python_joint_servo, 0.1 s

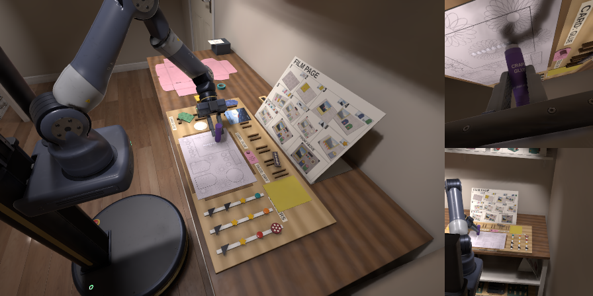R joints -22 54 86 -48 70 140, 501 9 71, 1 -74 -67, 100 2 0, 23. Torso joints 502. Base. Camera 307 -550 594, 25 65 -72, 94 -35 1
arm.servo_j([-0.376, 0.939, 1.497, -0.830, 1.227, 2.438])
arm.gripper.move(0.023)
torso.move(0.502)
base.move(0.000, 0.000, 0.000)

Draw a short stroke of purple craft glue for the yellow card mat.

arm.servo_j([-0.254, 0.813, 1.556, -0.695, 1.058, 2.248])
arm.gripper.move(0.000)
